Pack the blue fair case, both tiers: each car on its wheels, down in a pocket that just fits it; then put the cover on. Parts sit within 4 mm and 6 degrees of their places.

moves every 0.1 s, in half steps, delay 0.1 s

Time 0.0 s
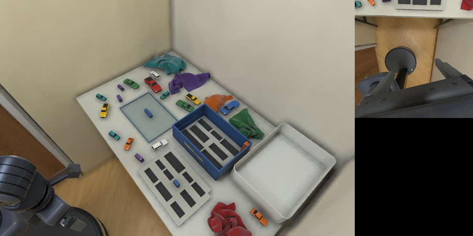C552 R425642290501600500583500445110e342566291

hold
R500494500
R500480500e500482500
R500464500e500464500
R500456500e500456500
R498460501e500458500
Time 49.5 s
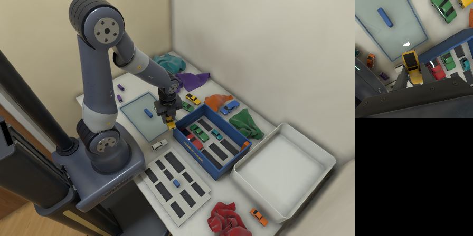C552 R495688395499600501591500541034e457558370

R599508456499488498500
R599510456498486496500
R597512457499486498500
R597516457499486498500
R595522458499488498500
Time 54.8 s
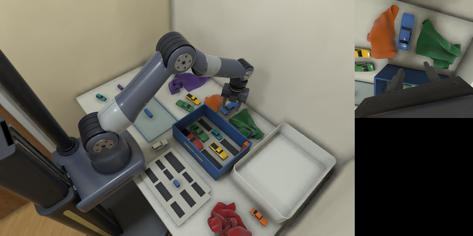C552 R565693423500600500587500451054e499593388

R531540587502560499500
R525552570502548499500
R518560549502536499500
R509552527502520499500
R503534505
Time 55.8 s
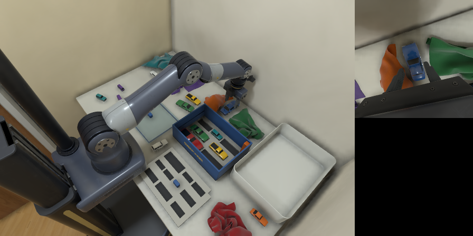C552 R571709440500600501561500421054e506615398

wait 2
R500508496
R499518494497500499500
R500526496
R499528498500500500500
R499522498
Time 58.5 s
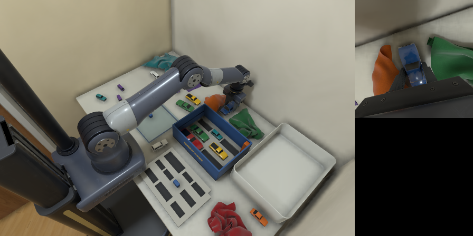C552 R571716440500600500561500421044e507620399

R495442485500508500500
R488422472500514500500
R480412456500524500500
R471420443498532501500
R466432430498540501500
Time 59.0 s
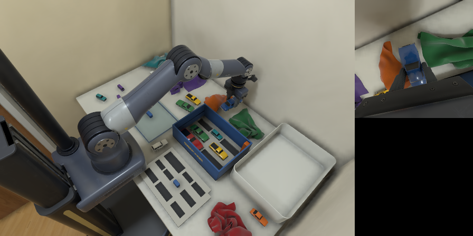C552 R569700434500600500552500414044e503605394

R463442418498546501500
R459456411499550503500
R458470405498552501500
R458482405498554501500
R455488404498556501500
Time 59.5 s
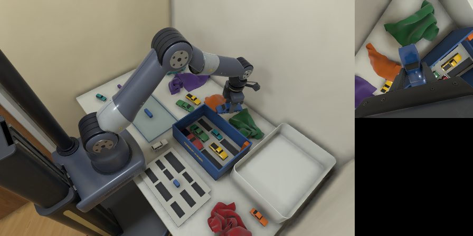C552 R559686411500600499510499401044e494583381

R455496404498554501500
R455504402498554501500
R455512402498554501500
R456518405498552501500
R459530411496552502500
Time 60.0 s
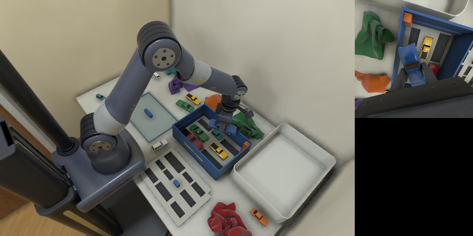C552 R546687382498600499454498411044e486572365

R461540419496546500500
R468548433497538499500
R477550451498528501500
R484558463498520501500
R487560475499514498500
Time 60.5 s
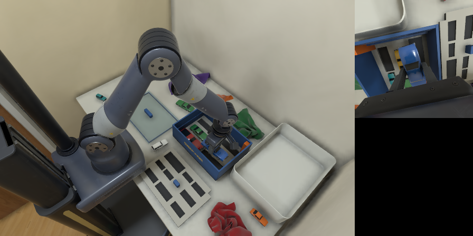C552 R538699364497600498426496433044e489573359

R491548487500508500500
R496532493
R499516498
R500504500499500498500
hold
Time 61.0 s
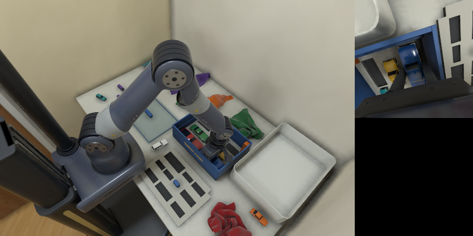C552 R537711360497600498421496438044e496579358

hold
hold
R497498499
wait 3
R499500498503500501504
R496502497
R496506497
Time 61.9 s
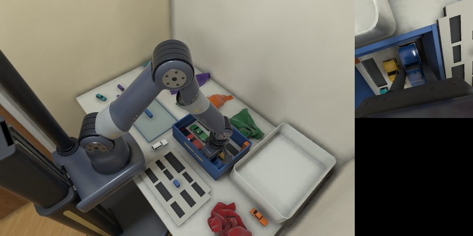C552 R537711360497600498421496438044e496579358

R497510499
R500512500
R500510500
R500506500
R498502501500500500510
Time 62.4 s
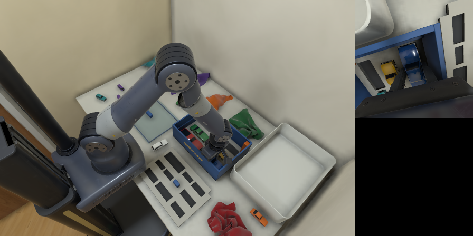C552 R536714360497600498421496438044e498581358

R498500501
hold
hold
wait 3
R499500498500500500494
hold
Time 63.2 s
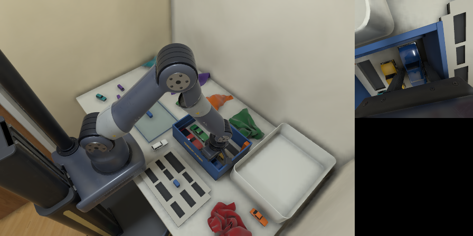C552 R537714360497600498421496438053e498581358

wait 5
R498498501
hold
R498500501
hold
hold
R500488500
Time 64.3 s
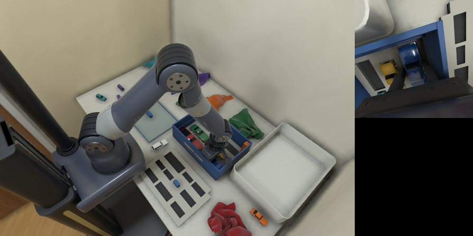C552 R536714360497600498421496438048e498581358

R500476500
R497464499
R496452502
R489440519
R480432539
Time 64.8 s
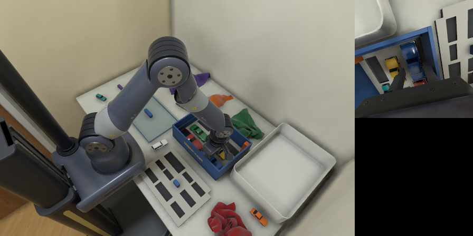C552 R536703362497600498421496438048e490574358

R467442564
R459456582
R454470591500502500500
R453478593502502499500
R452484596502500499500
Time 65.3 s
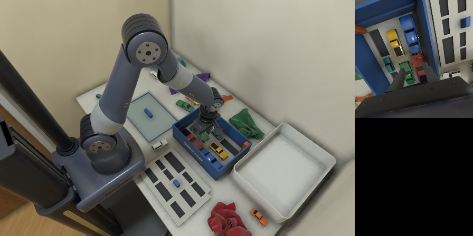C552 R526692382497600498421497439048e479567366

R454488595502500499492
R453488598
R452490596
R452494596
R454496595
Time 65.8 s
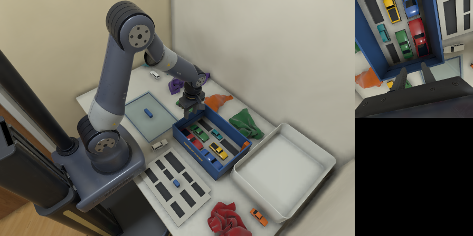C552 R513689409498600499421498439040e470565378

R453496598502502499500
R455496597
R453498598
R453500598
R454500595502500499500
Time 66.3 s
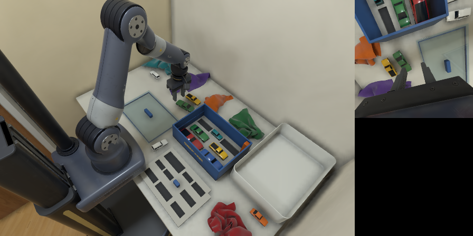C552 R498688439499600499420498440040e463568393

R454502595
R452504596
R454504595
R455506597
R454508595502502499500
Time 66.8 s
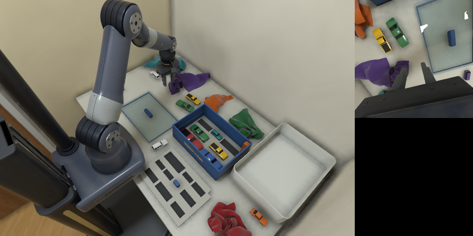C552 R487689463499600499420499440040e459574405

R453512593
R453514593
R456518594
R455522592
R456532590504500498500
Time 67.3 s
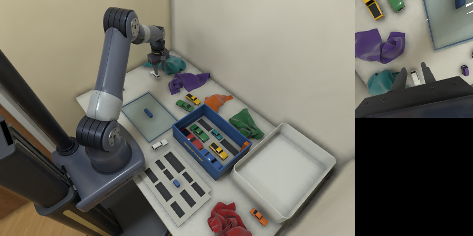C552 R472695492499600499420499440040e453590424

R458542584
R465554572
R474562556
R487554531
R494534510
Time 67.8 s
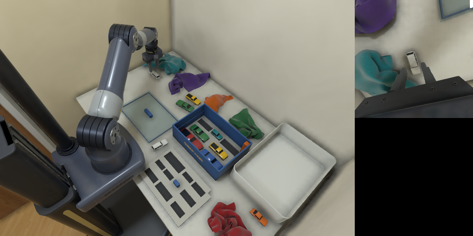C552 R464708510500600500420500440040e449608435

R498516501
hold
hold
hold
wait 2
R502496495
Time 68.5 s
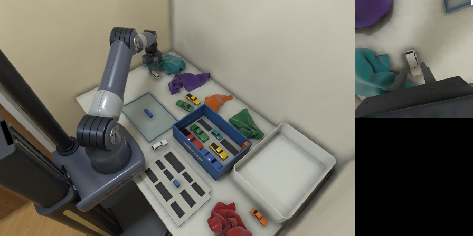C552 R463711511500600501420501440040e449612437

hold
hold
hold
R502506495
R504516491
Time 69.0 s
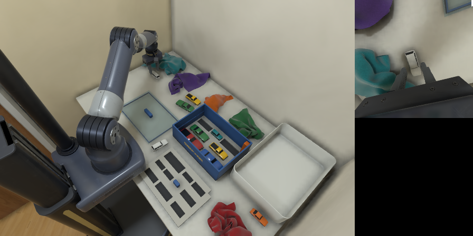C552 R464711510500600501420501440040e449612437

R504520494
R501520497
R499516498
R499508498
R499502498
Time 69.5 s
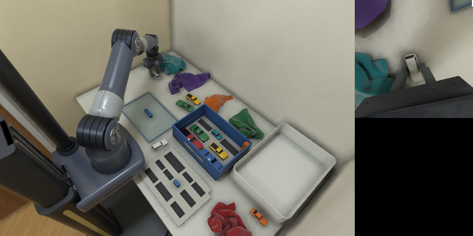C552 R464717509500600500420500440040e450614438

hold
R500498496501500502460
hold
hold
hold
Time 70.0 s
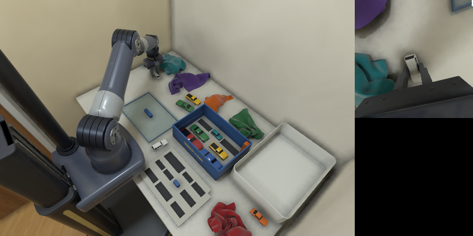C552 R464717509499600501420500440030e450614437

hold
hold
R499484498
R499464498
R504436494502494499500
R510416484500486500500
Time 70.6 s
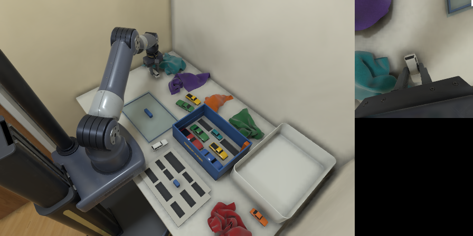C552 R465710509500600501421501439029e450609436

R524412463500470500500
R538420442499452498500
R549432428499438498500
R554446421498428501500
R557462417498426501500
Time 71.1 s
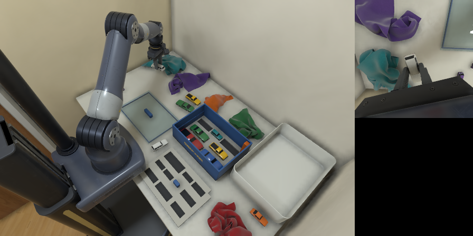C552 R475690494500600502458501409029e454589423

R558468415497424499500
R556474416499424498500
R558478416500424500500
R558482416500424500500
R558486415497424499500
